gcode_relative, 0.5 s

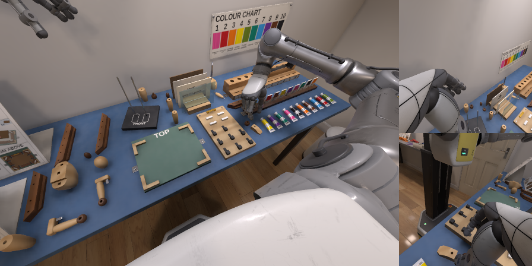R 400 -434 80, -35 -9 -93, -25 97 0, 24, tips 14 23 134, 16 79 135, 7 47 80, -11 44 72. L 594 60 410, -17 -47 -86, -94 34 0, 104, tips 9 10 133, 25 -112 135, 7 -113 135, -11 -113 131. Base. Head -27 52. Camera 122 -35 506, 55 -28 -79, -45 -89 0

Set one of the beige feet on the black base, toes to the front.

T1 G91 G1 X0.0 Y0.5 Z-17.8 A0.0 B0.0 C0.0 S23.9
T2 G91 G1 X-0.1 Y-0.3 Z0.1
